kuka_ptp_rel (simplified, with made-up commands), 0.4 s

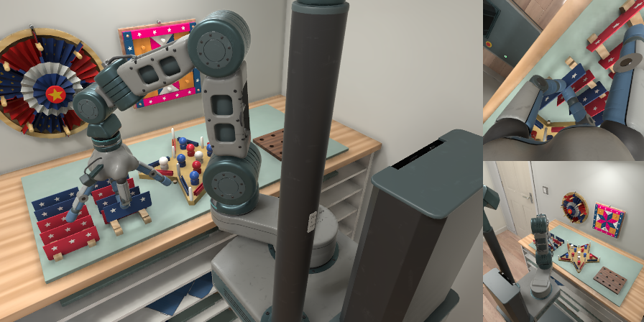R joints -32 -12 -4 127 0 57 46, 397 284 95, 0 0 -100, 100 -3 0, 0, tips 0 -6 156, 117 0 144, 0 8 156, -117 0 144. Torso joints 555. Base. Camera -294 425 630, 68 -49 -55, -59 -81 -1

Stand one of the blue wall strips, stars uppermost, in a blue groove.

PTP_REL {A1 7.72, A2 1.23, A3 1.51, A4 -8.22, A5 1.04, A6 6.46, A7 -12.26}
GRIP(0.1)
SET_thumb({thumb_x 0.0, thumb_y -0.1, thumb_z 1.0})
SET_index({index_x -8.8, index_y 0.0, index_z 5.9})
SET_ring({ring_x 8.2, ring_y 0.0, ring_z 6.2})
